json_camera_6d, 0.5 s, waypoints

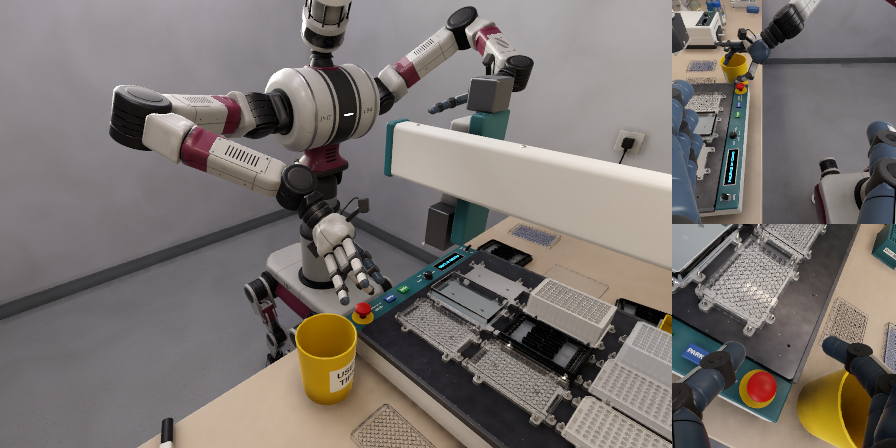R 67 107 666, 63 76 -16, -34 8 -94, 59, tips 0 -40 145, 23 100 131, 0 38 147, -23 98 133. L 302 -273 883, -77 55 -32, -56 -35 75, 126, tips 0 76 145, 23 -74 147, 0 -74 147, -23 -74 147. Camera 566, -1 -88 -47
{"right": {"position": [0.067, 0.107, 0.666], "rotation": [0.703, -0.643, -0.304, -0.337, 0.076, -0.939], "gripper": 0.059, "thumb": [0.000, -0.040, 0.145], "index": [0.023, 0.100, 0.131], "middle": [0.000, 0.038, 0.147], "ring": [-0.023, 0.098, 0.133]}, "left": {"position": [0.302, -0.273, 0.883], "rotation": [-0.297, -0.756, -0.583, -0.562, -0.355, 0.747], "gripper": 0.126, "thumb": [0.000, 0.076, 0.145], "index": [0.023, -0.074, 0.147], "middle": [0.000, -0.074, 0.147], "ring": [-0.023, -0.074, 0.147]}}

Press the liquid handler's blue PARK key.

{"right": {"position": [0.096, 0.134, 0.715], "rotation": [0.740, -0.653, -0.164, -0.208, 0.010, -0.978], "gripper": 0.060, "thumb": [0.000, -0.040, 0.145], "index": [0.023, 0.102, 0.130], "middle": [0.000, 0.038, 0.147], "ring": [-0.023, 0.103, 0.128]}, "left": {"position": [0.302, -0.273, 0.883], "rotation": [-0.297, -0.757, -0.583, -0.562, -0.355, 0.747], "gripper": 0.126, "thumb": [0.000, 0.076, 0.145], "index": [0.023, -0.074, 0.147], "middle": [0.000, -0.074, 0.147], "ring": [-0.023, -0.074, 0.147]}}
